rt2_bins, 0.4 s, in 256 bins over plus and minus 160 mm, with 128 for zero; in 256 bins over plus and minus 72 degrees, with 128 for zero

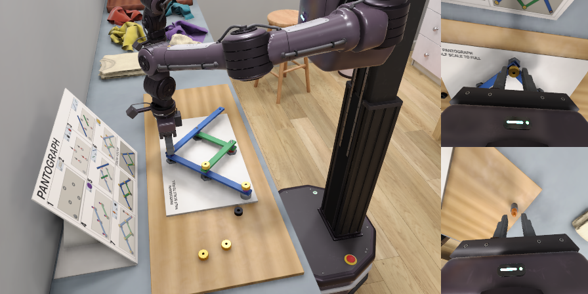R 557 -344 884, 0 0 -100, 65 -76 0, 29. L 561 58 854, 0 0 -100, 4 -100 0, 31. Base. Camera 540 924 1541, -12 -77 -63, -98 18 -3

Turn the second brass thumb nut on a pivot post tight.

0 128 128 128 128 128 128 188 128 128 128 128 128 127 255 128 128 128
